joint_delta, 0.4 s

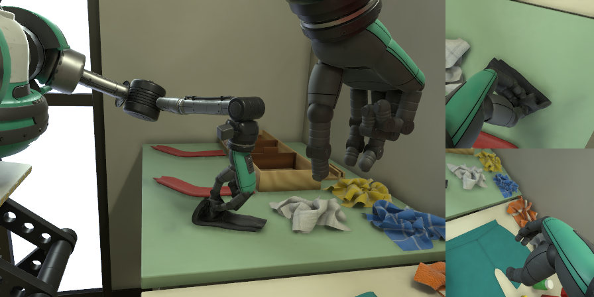R joints -4 103 23 101 112 -61 -12, 503 -380 278, -1 1 -100, 89 45 0, 49, tips 15 15 125, 23 79 126, 6 79 126, -10 40 66, -22 39 59. L joints 74 17 -70 79 66 -101 20, 470 45 51, -55 40 -74, -59 44 67, 1, tips 16 -40 123, 24 -57 125, 5 -55 124, -10 -43 56, -22 -41 51. Torso joints 220. Base. Camera 312 -685 377, 22 94 -26, 98 -21 4

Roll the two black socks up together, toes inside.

R502499500500500499500500t500500500m500500500r500500500l500499499 L553405446302556480487499t502475489i497513495m500510495r500500500l501501501 B500500500
